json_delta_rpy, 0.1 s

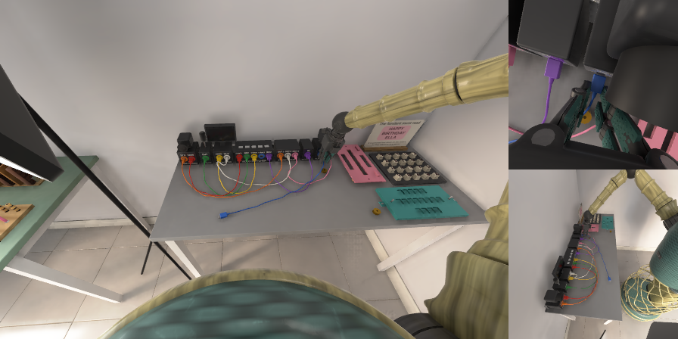R 788 -395 58, 20 0 -98, 0 -100 0, 19. Base. Camera 130 -5 645, 71 -3 -70, -5 -100 0

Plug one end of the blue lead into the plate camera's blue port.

{"arm": {"position": {"x": 1.7, "y": 0.0, "z": 0.0}, "grip": 0.00}}
